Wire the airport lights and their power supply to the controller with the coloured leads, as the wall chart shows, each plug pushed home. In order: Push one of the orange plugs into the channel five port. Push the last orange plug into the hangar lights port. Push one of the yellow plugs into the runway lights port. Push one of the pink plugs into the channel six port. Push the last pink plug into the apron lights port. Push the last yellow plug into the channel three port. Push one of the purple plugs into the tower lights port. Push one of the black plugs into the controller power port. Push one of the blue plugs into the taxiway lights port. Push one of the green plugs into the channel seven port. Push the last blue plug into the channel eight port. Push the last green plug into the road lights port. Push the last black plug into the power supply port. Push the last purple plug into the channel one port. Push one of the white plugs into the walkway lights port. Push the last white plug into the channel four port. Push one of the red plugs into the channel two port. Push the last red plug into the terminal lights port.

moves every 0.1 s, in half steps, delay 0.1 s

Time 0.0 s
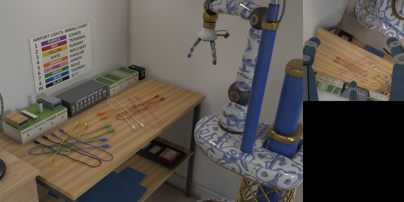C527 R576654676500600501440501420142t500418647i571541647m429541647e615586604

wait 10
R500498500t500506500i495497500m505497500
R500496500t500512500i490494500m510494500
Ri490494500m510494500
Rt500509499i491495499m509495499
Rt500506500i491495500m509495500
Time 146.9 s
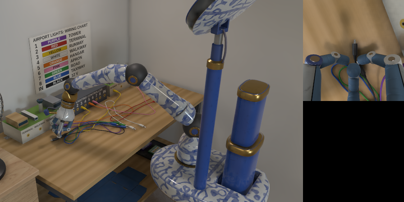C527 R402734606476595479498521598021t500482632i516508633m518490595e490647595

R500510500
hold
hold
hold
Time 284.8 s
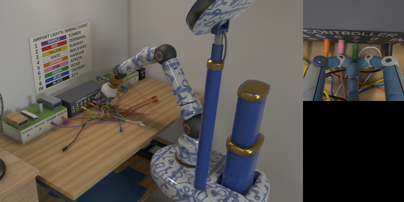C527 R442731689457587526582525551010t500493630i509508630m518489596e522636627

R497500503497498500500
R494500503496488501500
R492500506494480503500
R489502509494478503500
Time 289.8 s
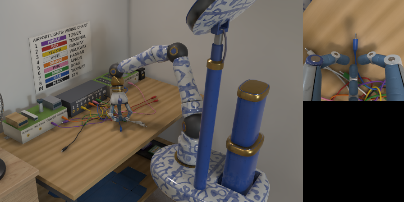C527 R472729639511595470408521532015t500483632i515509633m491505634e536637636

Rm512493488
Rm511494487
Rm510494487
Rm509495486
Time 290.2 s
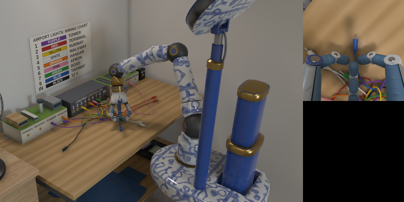C527 R472729639511595470408521532011t500483632i515509633m505497618e536636636

Rm508495486
Rm507496486
Rm506496487
hold
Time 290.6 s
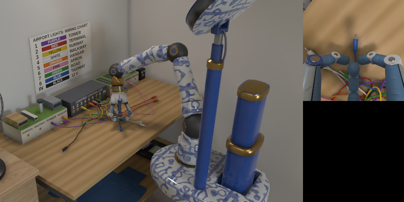C527 R472729639511595470408521532019t500483632i515509633m514492602e536636636

Rm502499497
R501508496500502500500m501499498
R503518489500506500500
R503526486500506500500
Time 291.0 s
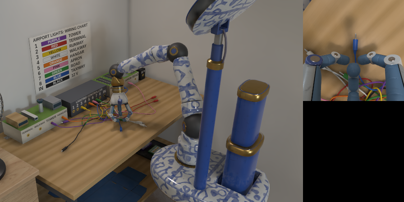C527 R472730638510595470408521533021t500483632i515509633m517490596e536637636

R504528487500506500500
R501526493
R500520497
hold
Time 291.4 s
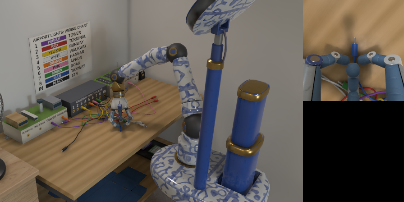C527 R472736636509595469409521536021t500483632i515509633m518489595e535637636

R503504500
hold
R500500500
hold
R500502500
R500504500
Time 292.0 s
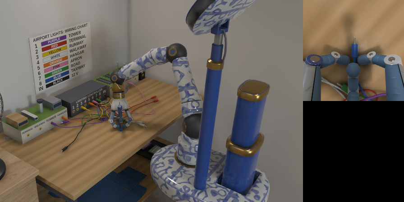C527 R472737636509595469409521536021t500483632i515509633m518489595e535638637

R500504500
R500504500
hold
R500502500
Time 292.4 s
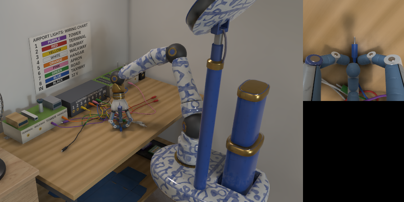C527 R472738636509595469409521536021t500483632i515509633m518489595e535638637

R500502500
R500500500
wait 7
R500498500
hold
hold
hold
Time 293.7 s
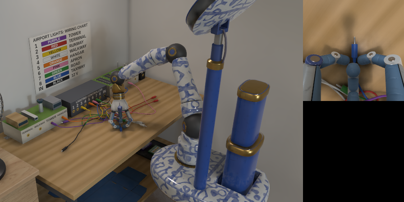C527 R472738636509595469409521536021t500483632i515509633m518489595e535638637

Rt500502503i498499501
Rt500502502i496498498
Rt500505499
Rt500506497i496498497
Rt500506497i497498498
Rt500506498i497498499
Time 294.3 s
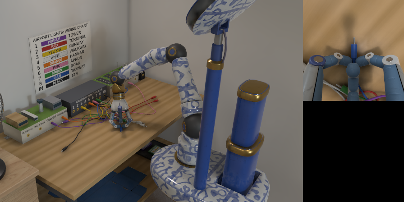C527 R472738636509595469409521536014t500488632i511507631m518489595e535638637

Rt500505498i497498499
Rt500505497
hold
Ri498497498
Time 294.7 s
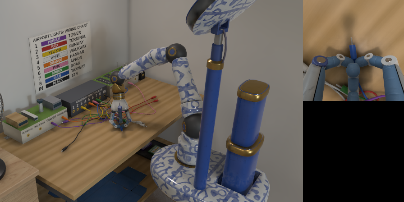C527 R472738636509595469409521536011t500492631i510507631m518489595e535638637

Rt500502499
hold
R501498499500502500500
R501486490501508501500
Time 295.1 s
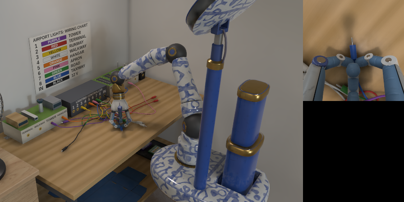C527 R472738636509595469409521537011t500492631i510507631m518489595e535638637

R503474483501518501500
R500470480500540503500
R498474482499560504500
R500478486500574506500
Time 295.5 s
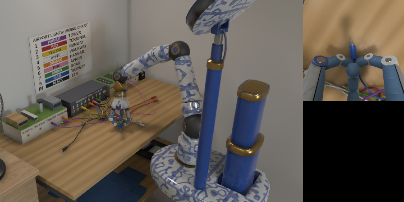C527 R472733632501595469418519555011t500492631i510507631m518489595e538633633

R501480490500582506500
R501484496500584506500
R501486499499584504500
R501488501500584503500
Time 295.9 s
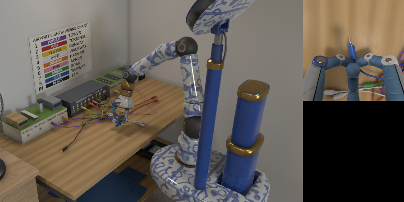C527 R471729631481595475461516591011t500492631i510507631m518489595e544625620

R504490504499586501500
R506490508499586501500
R507490513500584503500
R509492520501584504500
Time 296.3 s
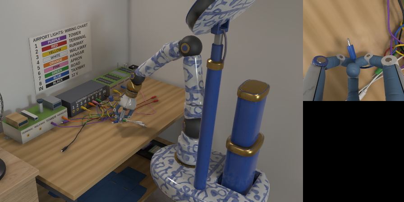C527 R472727633468594491521517596011t500492631i510507631m518489595e546619606

R510494527500584503500
R513496535500586503500
R515496539501586501500
R516496546503586503500
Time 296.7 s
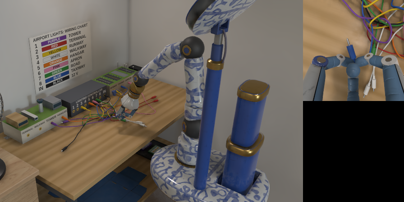C527 R474726639466593511573518566011t500492631i511507631m518489595e547616596

R516496555504584501500
R520498569504584501500
R520498580504582501500
R515498573504564501500
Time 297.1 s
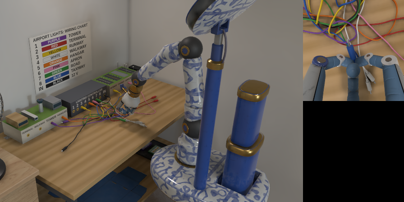C527 R478725652477592530597520514011t500492631i511506631m518489595e545617596

R511500558504544499500
R511500549504532499500
R508500549504530499500
R508500566504530499500
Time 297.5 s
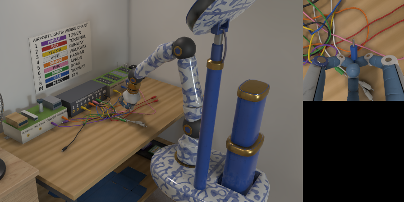C527 R481725664487592537596521483011t500492631i510506631m518489595e539618599

R504498588506526500500
R495500601507510501500e450524532
R479502599510488501500
R453502580510458501500
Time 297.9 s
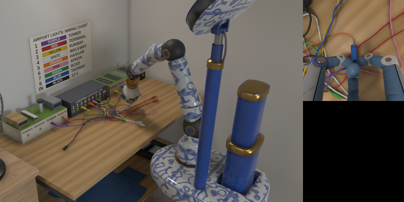C527 R480725682492591542593522471011t500492631i510506631m518489595e529622603

R432500556510434504500
R417498534510420507500
R411500517511418508500
R417506506509432508500
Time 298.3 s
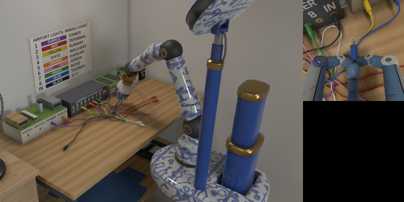C527 R465726693471588539596524517011t500492631i510507631m518489595e527626615

R425516497503450506500
R445526497497470500500
R465530499493486493500
R483522500493496493500
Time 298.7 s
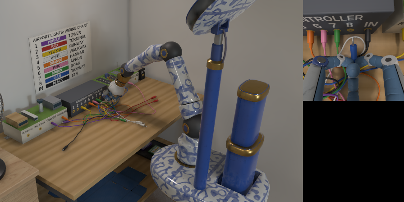C527 R452730693461587529586524545011t500493631i510507631m518489595e528632626

R492510500497498497500
hold
hold
R499500501494500492500
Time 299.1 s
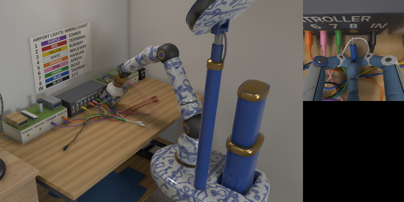C527 R450732693463589526586523545011t500493631i510507631m518489595e525635629

R496500504488500483500
R493502507486500480500
R493502507486500480500
R493504507487500482500
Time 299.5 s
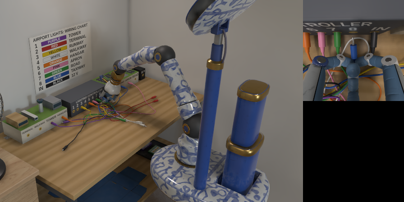C527 R450733693473594519588517544011t500493631i510507631m518489595e521638630

R494504506490500485500e478532520
R493502507
R493500507
R492498503506498508500
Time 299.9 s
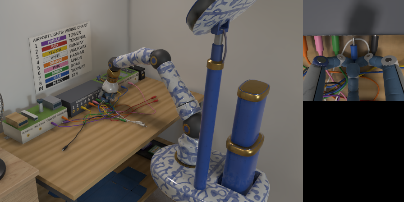C527 R449733694481597513590512543010t500493630i510507631m518489595e517644634

R492498500513496518500
R493496499516496524500
R493494499516496524500
R494494500516496524500
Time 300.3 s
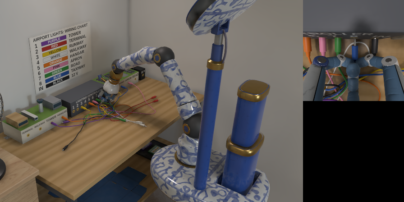C527 R447732694469593520587519546010t500493630i509508630m518489595e521641632

R496496501515496522500i500495499
R497498503509496514500
hold
hold
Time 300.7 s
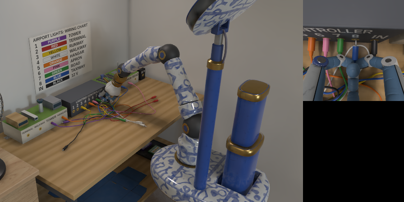C527 R447732695458587526583525550010t500493631i508508630m518489595e526637631

R497498500501500501500
hold
hold
R503498497
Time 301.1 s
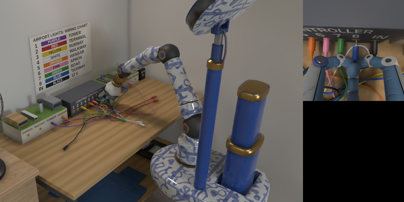C527 R447732695457587527583525550010t500493631i508508630m518489595e526637631

R508498494
R513498490
R515500490
R514500491
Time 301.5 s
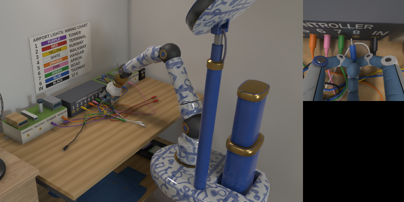C527 R448731693457586527583525550011t500492631i510507631m518489595e527636630

R508500494
R504500496
Rt500501499
hold
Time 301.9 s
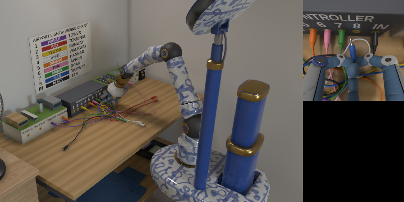C527 R450732692457586527583525550011t500492631i510507631m518489595e529634629

hold
R499498504496504493500
R496498510491508486500
R493498510488508483500
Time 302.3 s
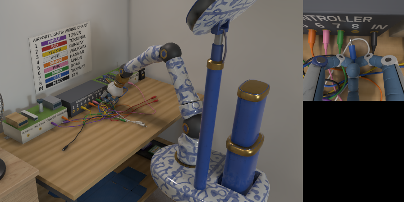C527 R450731693460588526584524548011t500492631i510506631m518489595e528635629

R493498510488508483500
R496500510491508486500
R494500509493506487500
R493498507
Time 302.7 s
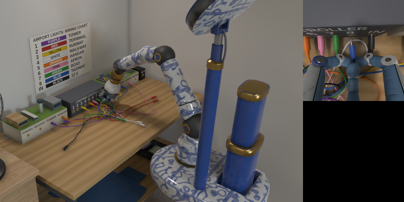C527 R449732695472594521589518542011t500492631i510506631m518489595e521639630

R492500506
R493498502506496508500
R491498497513492518500
R493496499517490522500
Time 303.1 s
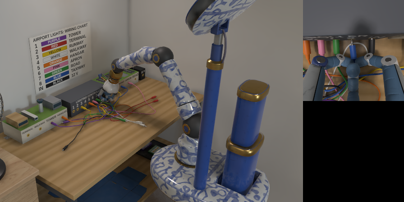C527 R448731695470593522588519543011t500492631i510507631m518489595e520640631

R493500499513488521500
R496500501509492514500
hold
hold
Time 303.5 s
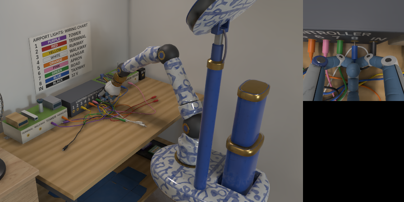C527 R446731695458586527583525550011t500492631i509507631m518489595e525637631

hold
hold
R497500500500498500500
R494500503496490501500
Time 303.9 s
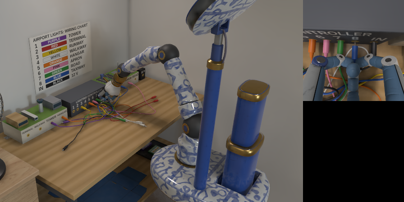C527 R446731695457586527583525550011t500492631i509507631m518489595e525637631

R492500506494480503500
R489500509493478504500
R487500507494480503500e520526539
R489502506496488501500
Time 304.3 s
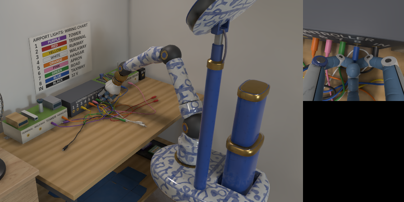C527 R445731696453586519576528559011t500492631i507509630m518489595e529639636

R487502507i502496500
R485502507
R483500509t500501500
R483500512
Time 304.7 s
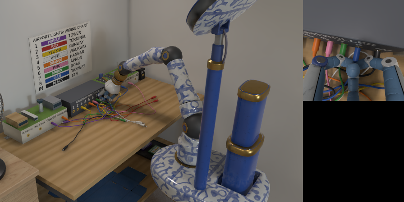C527 R444731696452586516573529561011t500492630i506510629m518489595e530642639

R486500509
R486500509i502496501
hold
R490500507
R496498504
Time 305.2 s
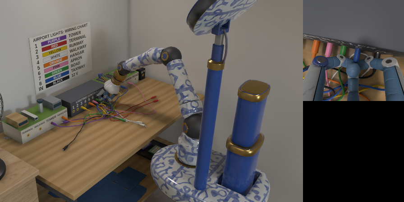C527 R443732696452586516573529561010t500493629i506511628m518489595e529643640

R500498503
R503498500
R506498497
R507498496
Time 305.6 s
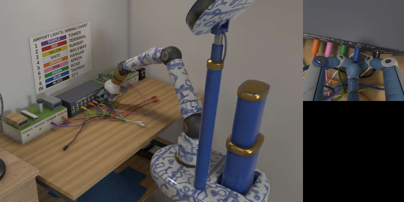C527 R443731696452586516573529561010t500493630i506510629m518489595e530642639

Ri500497500
Ri499497499
hold
hold
Ri499498499
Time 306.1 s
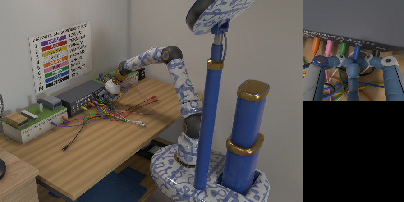C527 R444731696452586516573529561011t500492631i509509631m518489595e530642639

R503496497t500501500i499500500
R515478490500498500500t500499500i501501500m499500500
R532460481500492497500t500498500i502501500m498501501
R556452468498476490500t500496500i503500500m497502504
R577458458498456482500t500492501i508502501m483510522
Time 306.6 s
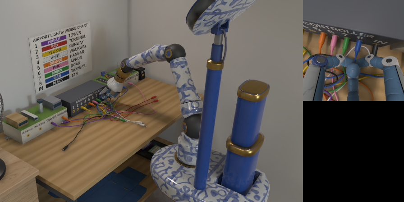C527 R449726693453587514571528564012t500491631i510510631m516490596e533638637

R591466452500438475500t500493501i506501501m478513528
R595476447502424472500i504500501
R584486448504416473500t500498501i500498501m482511518
R568492449504412479500m487508511e528496502
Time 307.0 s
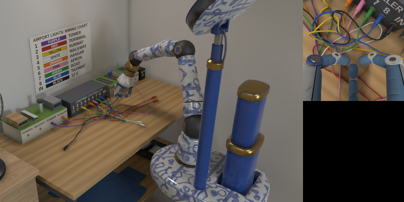C527 R468720683466594498539516591010t500484632i516510632m497501622e543632633

R549498453504410484500m491506508e521502510
R535500456504408490500t500499500m495503504e513506513
R523502456504408493500m497502502e506508511
R522502454503408494500e503506508
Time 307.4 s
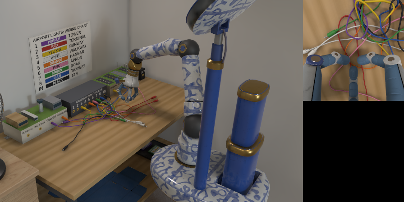C527 R477719672482597485478510597018t500483633i515509633m486508632e548631633

R519502454504408496500e503504506
R515504456504410496500e501504504
R506506462503410497500e493512513
R494510466499410496500e483520523
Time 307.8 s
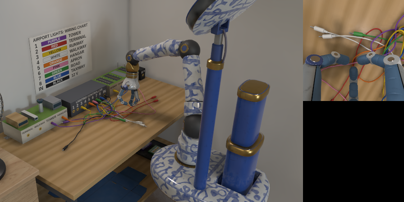C527 R481720663496598482424509564019t500482632i515509633m485509632e549632634

R478514473496410496500e468532536
R469518478493412493500e453542540
R462520482491414492500e441548535
R460520484494416492500e435548527
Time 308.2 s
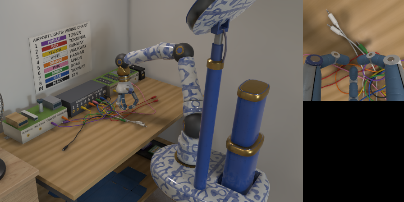C527 R477723658512597481401513505019t500482632i515509633m485509632e543638640

R463516486497426492500e441540518
R470514488497436492500
R476512491498448493500
R480510492500460494500
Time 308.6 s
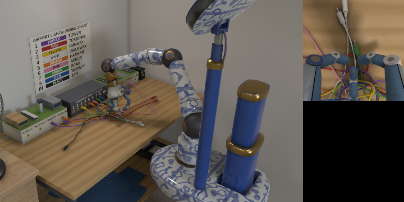C527 R470727655527596487413519455019t500482632i515509633m485509632e531647644

R489504495501478499500
R497502497
R501500499500500500500
hold
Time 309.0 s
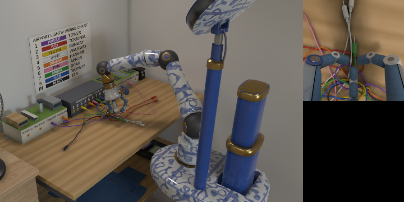C527 R468728655530595492420520443019t500482632i515509633m485509632e527648644

hold
Rm507496502
Rm509495499
Rm513493490
